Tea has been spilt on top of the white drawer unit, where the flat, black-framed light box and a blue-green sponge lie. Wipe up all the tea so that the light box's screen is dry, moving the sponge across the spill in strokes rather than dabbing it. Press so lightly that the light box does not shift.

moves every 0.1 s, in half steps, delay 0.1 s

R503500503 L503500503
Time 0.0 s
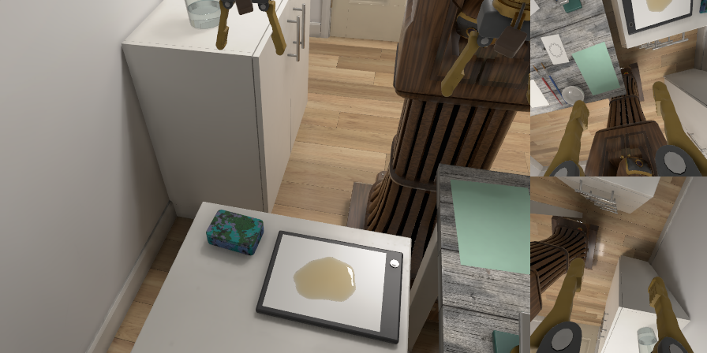C545 R492601434501600501404501527100e559510449 L579593378500600500404500527100e643516419

R497502494499494499500
R496508482496486499500 L501498504
R490518462494474497500
R485526446490464496500
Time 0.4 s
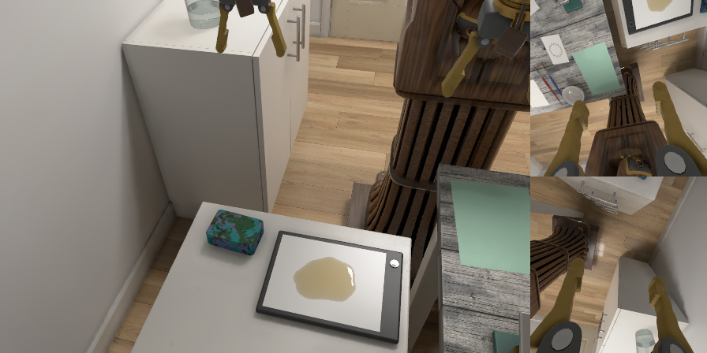C545 R491602431502600500402502521100e557510449 L579593378500600500404500527100e643516419

R482534432489458495500
R481538425486454495500
R479540421486452495500e425538463
R479538418486452495500
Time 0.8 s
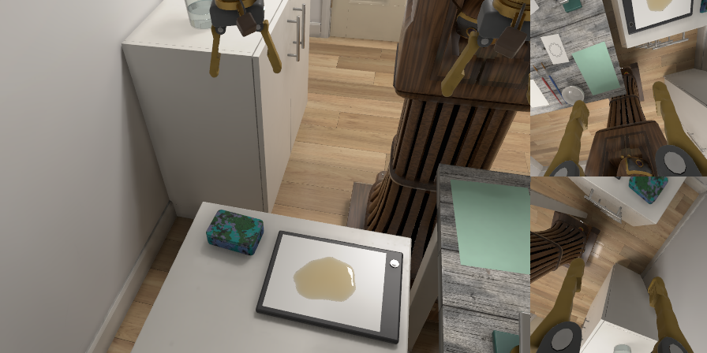C545 R488608420505600495400505498100e547512448 L579593378500600500404500527100e643516419

R480538417486452495500
R479540415486452495500
R479540418486452495500
R479540418486452495500
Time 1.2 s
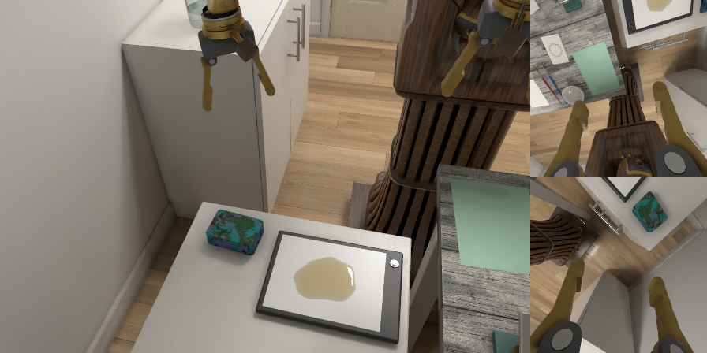C545 R485614407511599490404508472100e536517445 L579593378500600500404500527100e643516419

R480540420487452496500
R479542421487452496500
R481546422486452495500e433592446
R482548424486452495500
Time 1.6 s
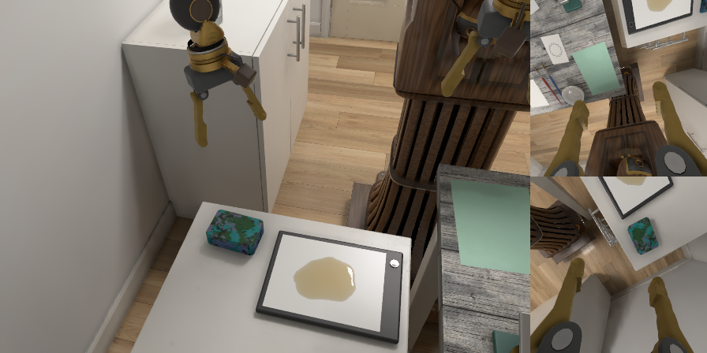C545 R482621394517598488415508447100e526525441 L579593378500600500404500527100e643516419

R485552427486452495500
R485556429486452495500
R489562437486452495500
R491566444486452495500
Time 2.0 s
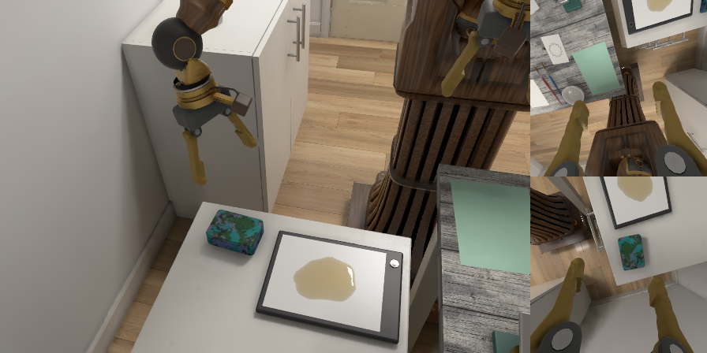C545 R479629382524596486432506427100e517537436 L579593378500600500404500527100e643516419

R495568456486452495500
R501566467486452495500
R504558482487456496500
R507548490490462496500
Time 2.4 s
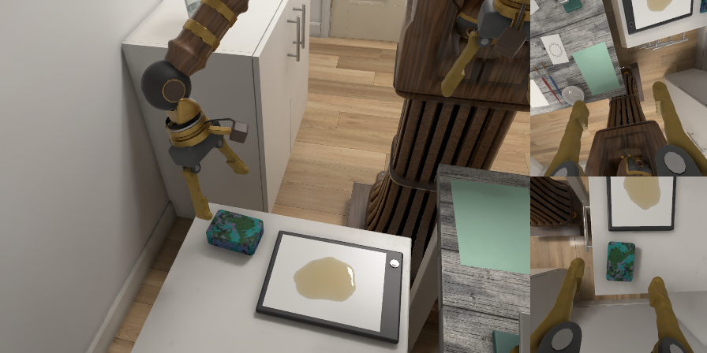C545 R478640375530594487454503411100e511551433 L579593378500600500404500527100e643516419

R506534497491472497500
hold
hold
hold
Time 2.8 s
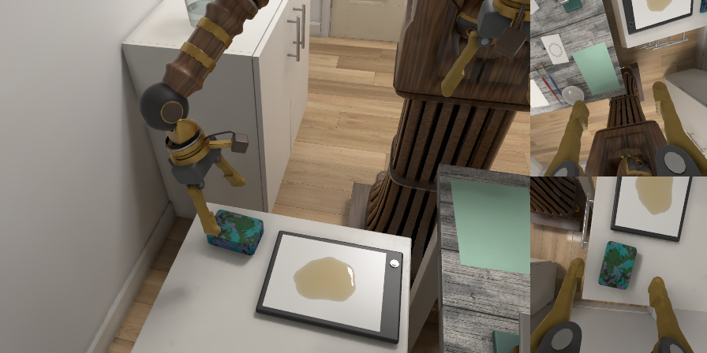C545 R479645374533594488465500406100e509556432 L579593378500600500404500527100e643516419

hold
hold
hold
hold
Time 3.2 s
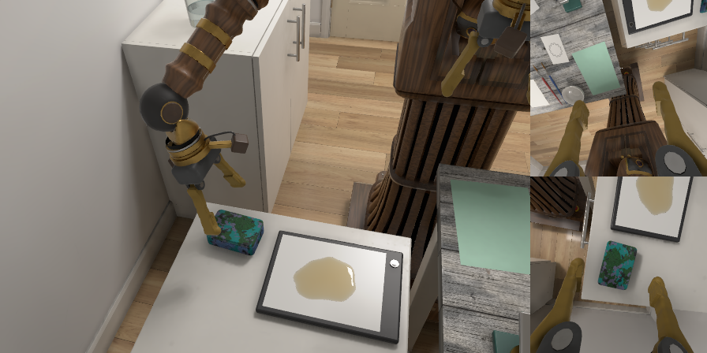C545 R479645374533594488465500406100e509556432 L579593378500600500404500527100e643516419

R504496507
hold
hold
R504496507
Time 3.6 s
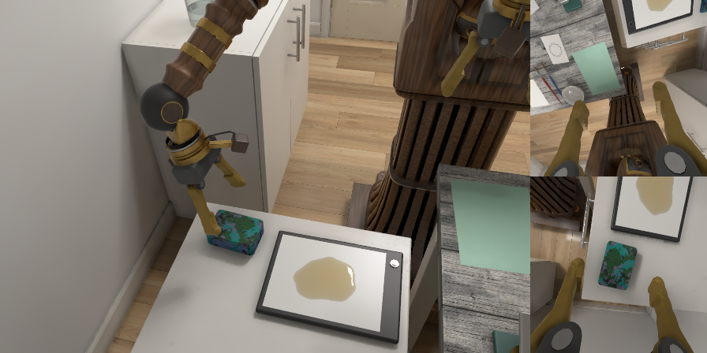C545 R479644374533594488465500406100e509556432 L579593378500600500404500527100e643516419

hold
hold
hold
R507516504
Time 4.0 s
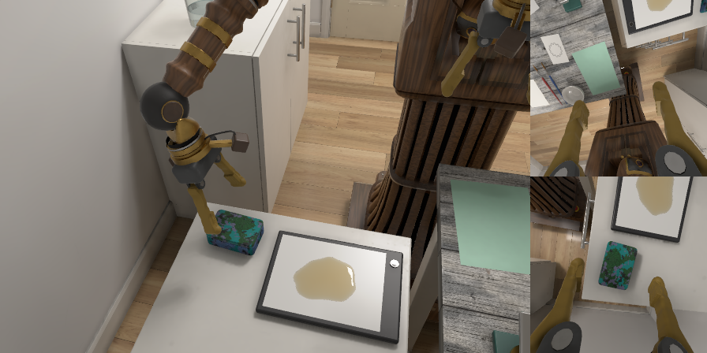C545 R479644374533594488465500406100e509556432 L579593378500600500404500527100e643516419

R510534504
R514552503
R514558503500502500496
R513556501
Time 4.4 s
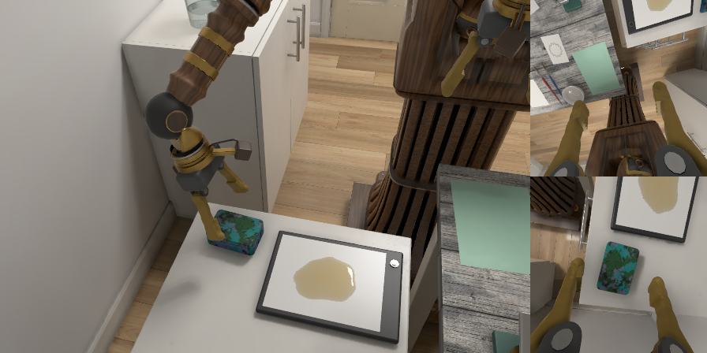C545 R480651374533594488465500406097e509560431 L579593378500600500404500527100e643516419

R513548501500502500489
R511536503
R510526504
R506514506
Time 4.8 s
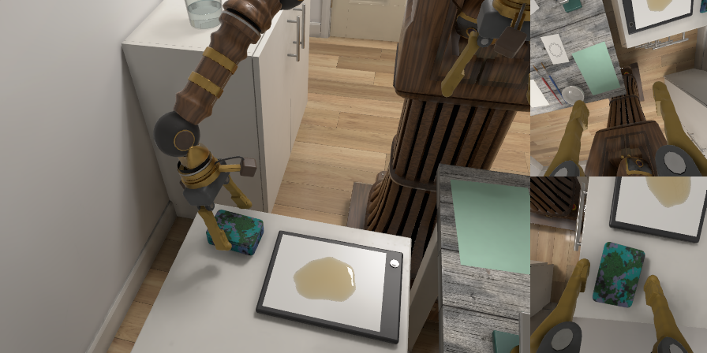C545 R481658373533594488464501407086e508564429 L579593378500600500404500527100e643516419

hold
hold
R503496506499500501468
hold
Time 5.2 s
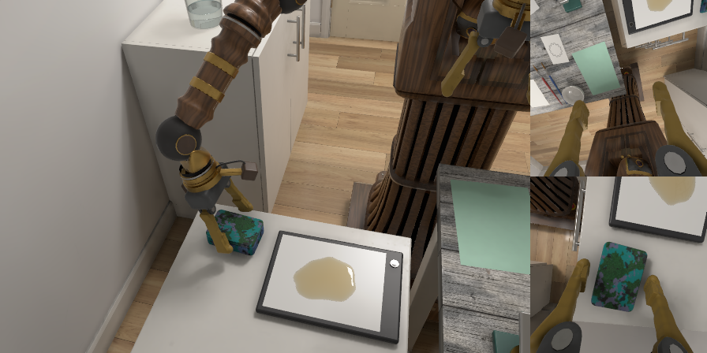C545 R481659373533594488464501407085e508565429 L579593378500600500404500527100e643516419

hold
hold
hold
hold
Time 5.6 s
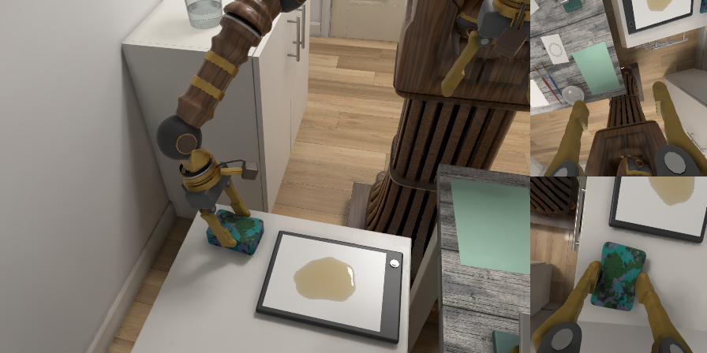C545 R481659373533594488464500407054e508565429 L579593378500600500404500527100e643516419

hold
hold
R504488507
R506474506500502500500
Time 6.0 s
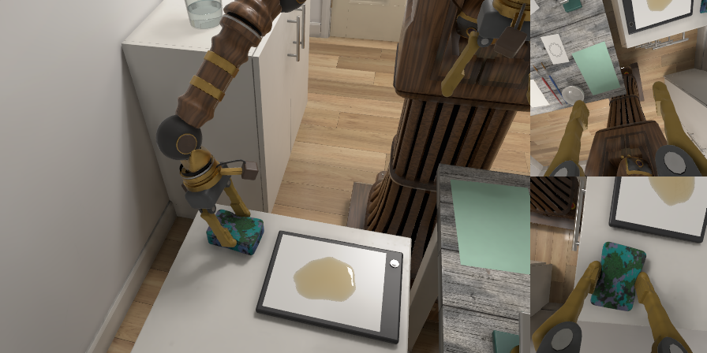C545 R481659373533594488464500407054e508565429 L579593378500600500404500527100e643516419

R507458501500510500500
R511448497500520500500e518492487
R520450488500534500500
R531462483500542500500
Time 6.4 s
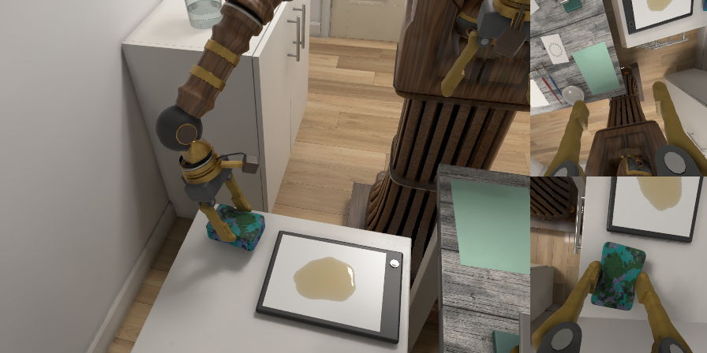C545 R483652372532594485457500410054e510558430 L579593378500600500404500527100e643516419

R543480473500550500500
R552496467500552500500
R555510464500552500500
R550518465500552500500
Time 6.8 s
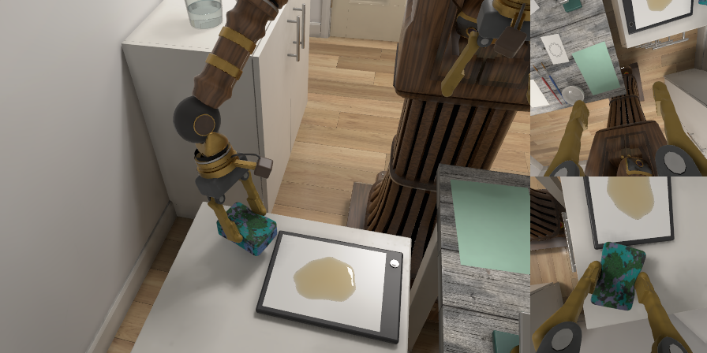C545 R489651367527594477434500424054e516552428 L579593378500600500404500527100e643516419

R545518471500552500500
R538512475500552500500
R531506483499548501500
R522500488497540500500
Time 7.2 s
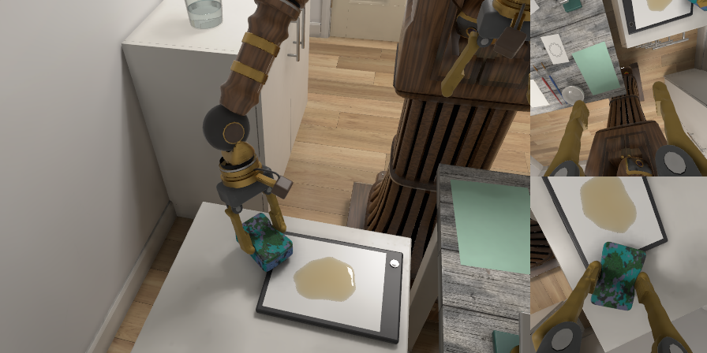C545 R496654362519594471416500445054e521550425 L579593378500600500404500527100e643516419

R514498494497526500500
hold
R503498503500506500500
hold
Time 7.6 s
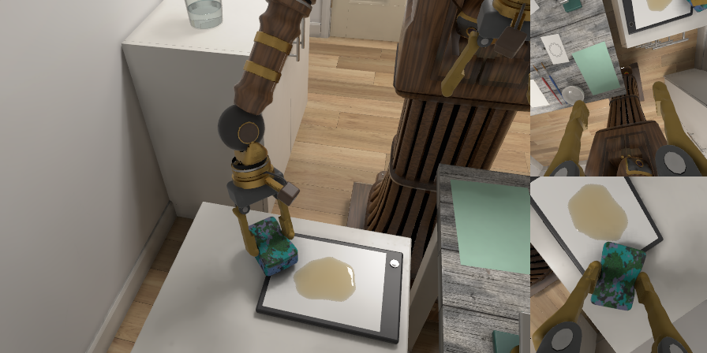C545 R497654361516593468411500455054e523548425 L579593378500600500404500527100e643516419

hold
hold
hold
hold
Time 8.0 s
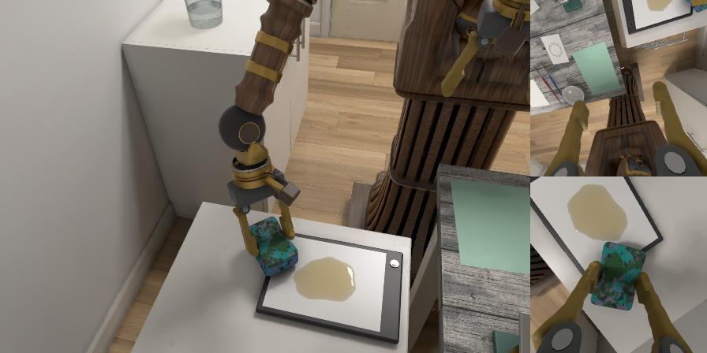C545 R497654361516594468411500455054e523548425 L579593378500600500404500527100e643516419

hold
R500498506
hold
hold
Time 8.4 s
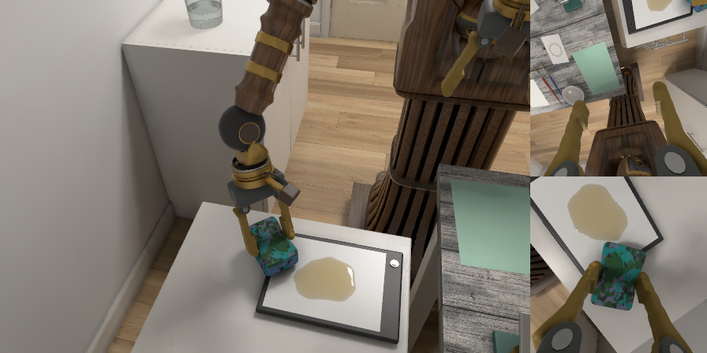C545 R497654361516594469411500455054e523548425 L579593378500600500404500527100e643516419

R504506504503500503500
R511512503507500504500
R528512497e538542461
R551506491e546534461
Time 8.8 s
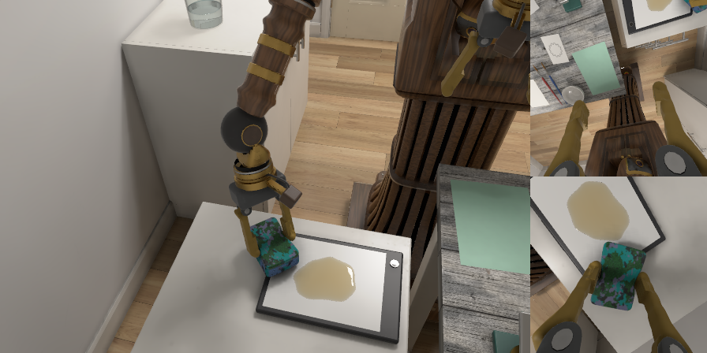C545 R499655360515595471411500455054e526549423 L579593378500600500404500527100e643516419

R572500483
R587498482
R596498479
R600498477
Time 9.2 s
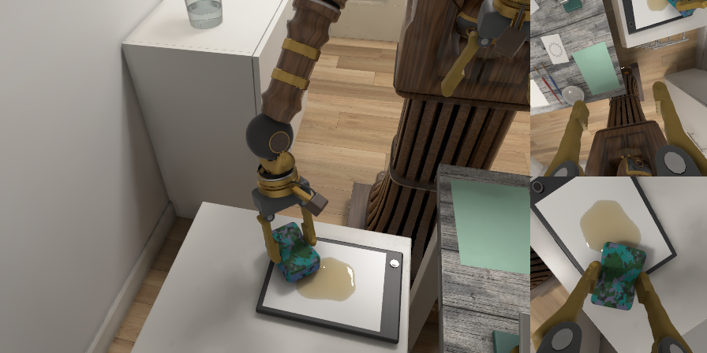C545 R510656357514595472411500455054e533547420 L579593378500600500404500527100e643516419

R601498476
R599498476
R589498475e567534468
R572498472
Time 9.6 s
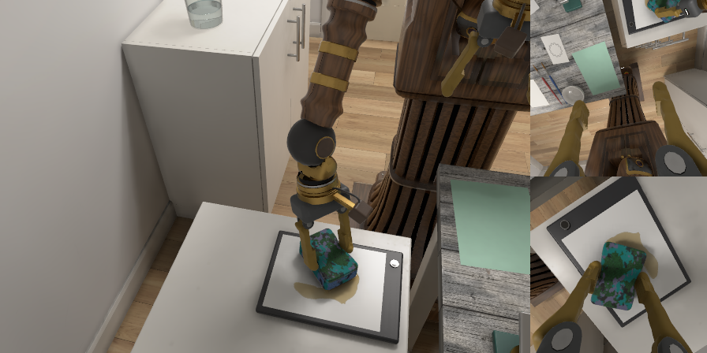C545 R526656353514595472411500455054e543546418 L579593378500600500404500527100e643516419

R543498467
R512498462
R477498472
R452498487
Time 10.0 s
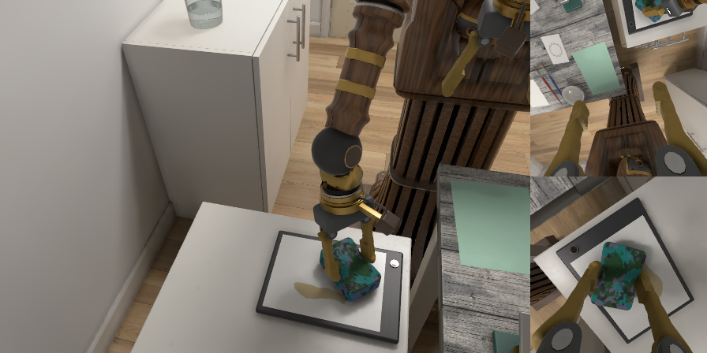C545 R530656347514595472411500455054e548550415 L579593378500600500404500527100e643516419

R429498507
R414498520
R407498527
R410498524
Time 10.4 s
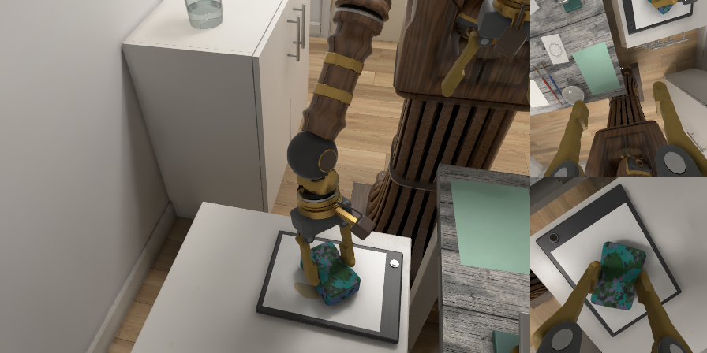C545 R518656348514595472411500455054e540552416 L579593378500600500404500527100e643516419

R425498511
R445498491
R474496475
R505496466
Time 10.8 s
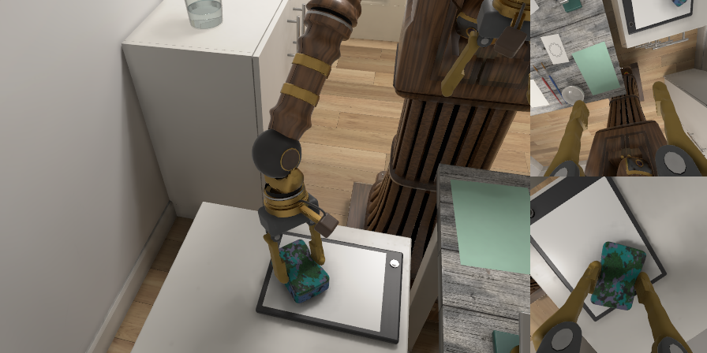C545 R508656347515595472411500455054e534556417 L579593378500600500404500527100e643516419

R541496467
R567498471e543550473
R586498475e555542472
R594498477
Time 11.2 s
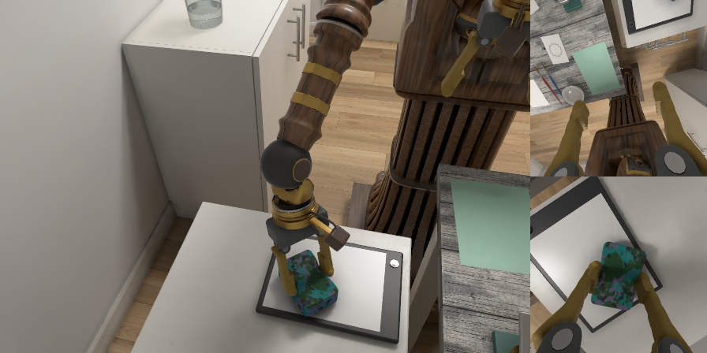C545 R516656341514595472411500455054e540558414 L579593378500600500404500527100e643516419

R593496479
R583492483
R555476492
R525460502
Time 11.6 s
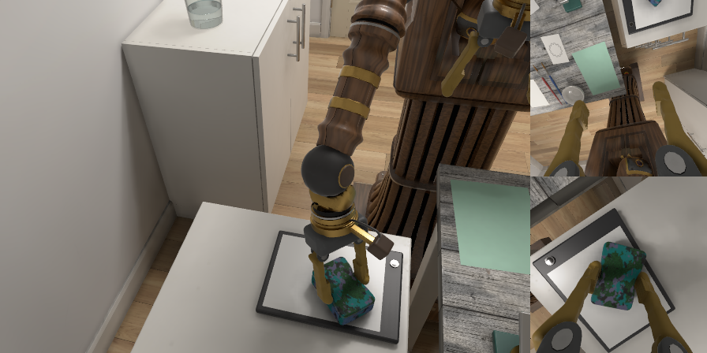C545 R529655338514595472411500455054e549557412 L579593378500600500404500527100e643516419

R492452517
R468454530
R440468548
R419480561
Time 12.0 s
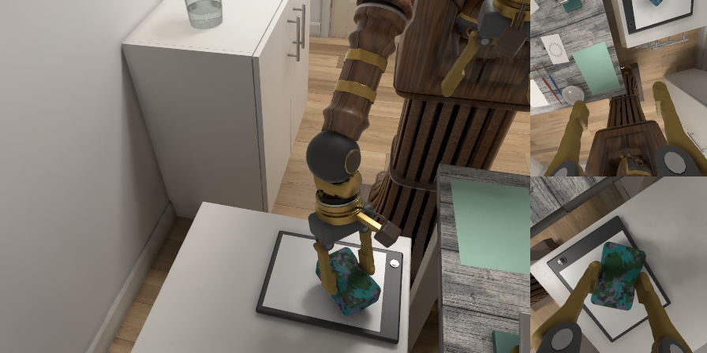C545 R526648341514595472411500455054e547550415 L579593378500600500404500527100e643516419

R402488572e432508512
R396492578e431512514
R405492572
R420494562
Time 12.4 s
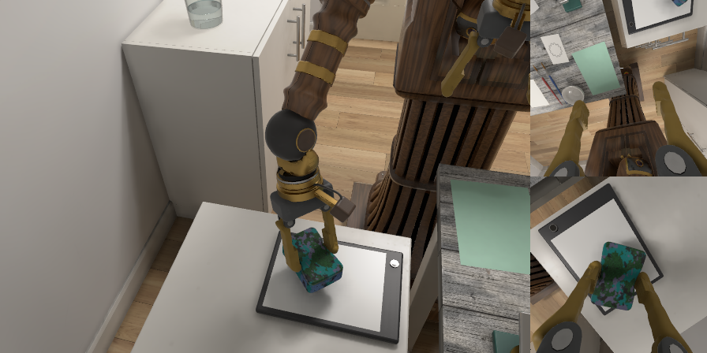C545 R511647351514595471411500455054e537546419 L579593378500600500404500527100e643516419

R447496543
hold
R490498513
hold
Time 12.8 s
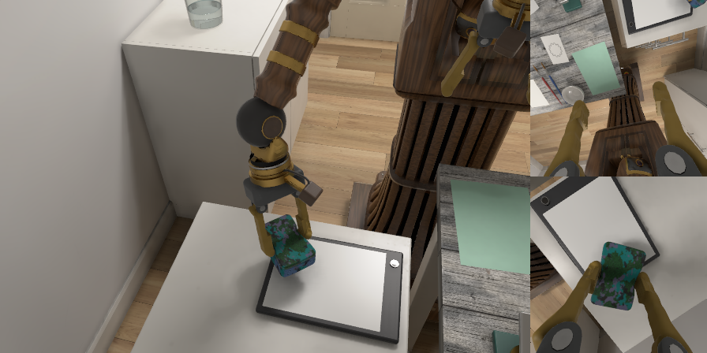C545 R504647356514595472411500455054e532545422 L579593378500600500404500527100e643517419

hold
hold
R486498514500492500500
R469498526499480499500
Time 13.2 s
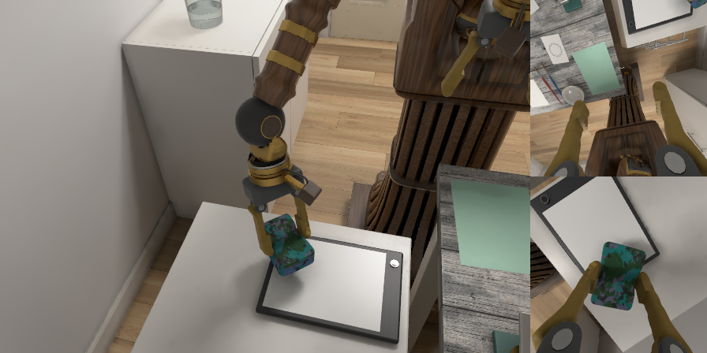C545 R504647356514595472411500454054e532545422 L579593378500600500404500527100e643517419

R448498542499468499500
R433498555499458499500
R427498560499452499500
R426502562499448499500
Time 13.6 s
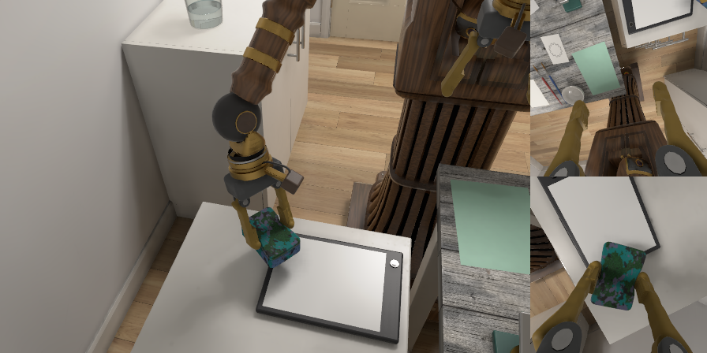C545 R495647363521595475422500438054e523546426 L579593378500600500404500527100e643516419

R433510558497448497500e436574508
R441518552497448497500
R454530544497448497500
R465540536499448499500
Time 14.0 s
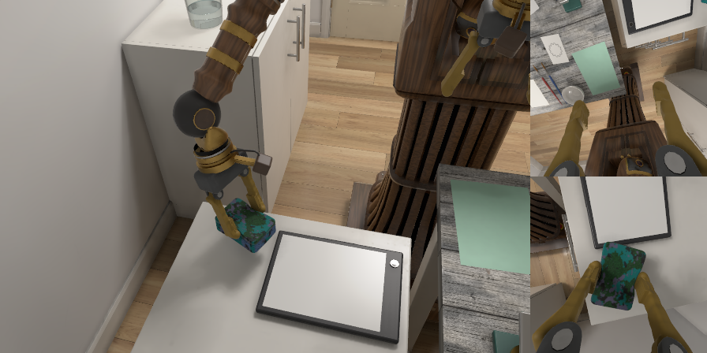C545 R485649370529594481442501419054e513553430 L579593378500600500404500527100e643516419

R476544527499454499500
R486544520497462500500
R496536513497476500500
R502528510
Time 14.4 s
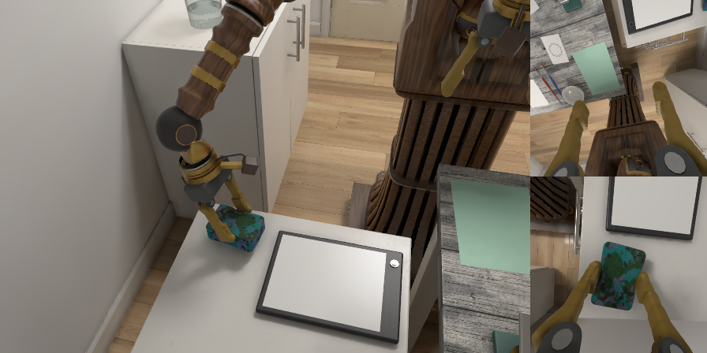C545 R482656373533594487462500408054e509562430 L579593378500600500404500527100e643516419

hold
R503506506
hold
hold
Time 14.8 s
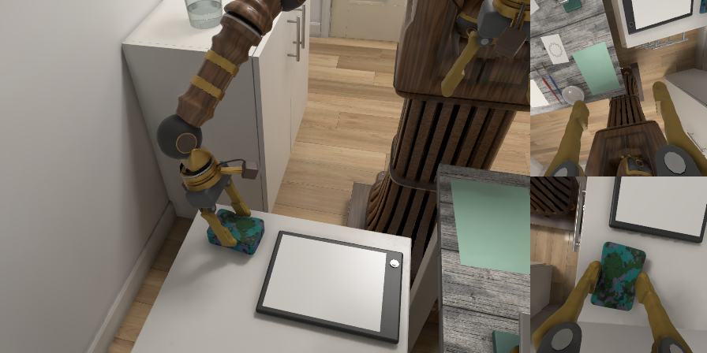C545 R482659373533593487464500407054e509564429 L579593378500600500404500527100e643516419

R503498506500500500500
hold
hold
hold
